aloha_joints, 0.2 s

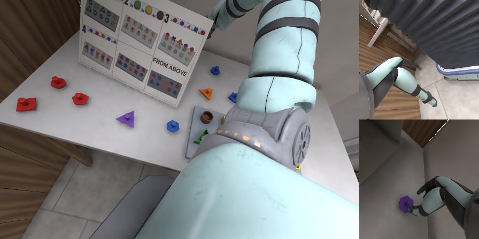R joints -34 130 -22 78 38 36 74, 432 -651 818, 1 0 -100, 100 -5 1, 23, tips 12 15 104, 13 64 105, 5 37 62. L joints -59 39 5 123 103 -42 -85, 68 330 607, 0 0 -100, -62 79 0, 81, tips 13 10 103, 18 -89 104, 3 -90 105. Torso joints 144. Base. Head -55 52. Camera 164 -62 1236, 14 -50 -85, -79 -57 21
[-1.030, 0.675, 0.088, 2.140, 1.791, -0.727, -1.479, 1.00, 0.013, 0.010, 0.103, 0.018, -0.089, 0.104, 0.003, -0.090, 0.105, -0.590, 2.277, -0.380, 1.353, 0.660, 0.628, 1.291, 0.29, 0.012, 0.015, 0.104, 0.013, 0.064, 0.105, 0.005, 0.037, 0.062, 0.144, 0.000, 0.000, 0.000, -0.958, 0.908]

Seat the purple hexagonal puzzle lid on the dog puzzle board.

[-1.030, 0.675, 0.088, 2.139, 1.791, -0.727, -1.479, 1.00, 0.013, 0.010, 0.103, 0.018, -0.089, 0.104, 0.003, -0.090, 0.105, -0.704, 2.238, -0.252, 1.324, 0.650, 0.594, 1.290, 0.08, 0.013, 0.027, 0.104, 0.013, 0.052, 0.105, 0.005, 0.037, 0.062, 0.144, 0.000, 0.000, 0.000, -0.958, 0.908]
